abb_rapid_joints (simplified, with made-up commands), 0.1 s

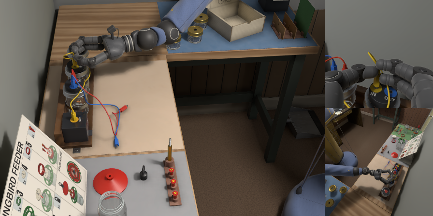R joints 42 58 -71 81 32 -18 158, 1015 -585 183, 100 -9 -3, -9 -100 4, 0, tips 0 -13 158, 15 4 159, -15 12 160. Torso joints 839. Camera 1262 559 953, -34 -67 -66, -89 45 1
MoveAbsJ [41.9,58.0,-70.6,80.7,32.0,-18.4,157.9], v10, fine, tool0;
g_MoveTo 0.0;
Set_thumb [0.0,-12.7,158.3];
Set_index [15.2,3.6,159.4];
Set_middle [-15.2,11.6,160.0];
Set_torso [839.0];

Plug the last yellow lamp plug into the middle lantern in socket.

MoveAbsJ [41.6,57.7,-70.6,80.2,31.8,-18.2,157.8], v40, fine, tool0;
Set_thumb [0.0,-7.7,154.6];
Set_index [15.2,0.0,157.3];
Set_middle [-15.2,7.2,158.1];
